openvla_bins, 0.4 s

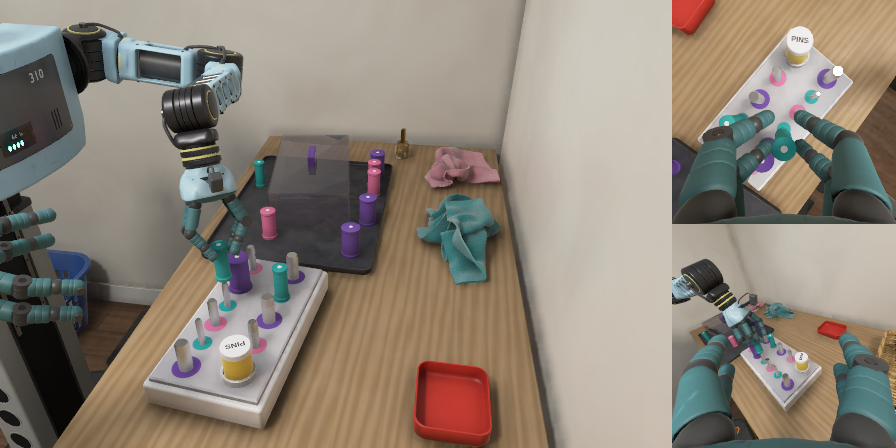R -314 43 612, 78 -9 61, 54 57 -61, 112, tips 19 -66 131, 19 66 131, -19 66 131, -19 -66 131. L -184 38 873, 16 96 21, -91 23 -35, 19, tips 19 18 131, 19 -17 131, -19 -19 131, -19 19 131. Base. Camera 682, -1 -85 -53

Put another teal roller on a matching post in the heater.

128 128 128 128 128 128 255 128 128 128 128 128 128 128 128 128 128 128 128 128 130 129 128 128 128 44 128 128 128 128 128 128 128 128 128 128 127 128 128 128 128
